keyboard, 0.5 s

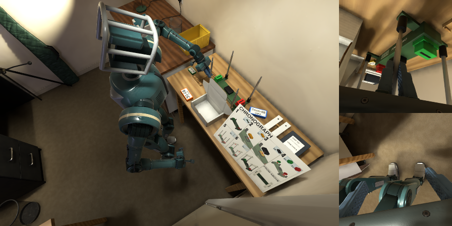R -60 1271 301, 11 90 43, 13 41 -90, 104. L 172 937 796, 50 76 -41, 64 0 77, 10. Base. Camera 1896, -12 87 47, 99 13 0

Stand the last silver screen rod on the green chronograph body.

L> f11 x10
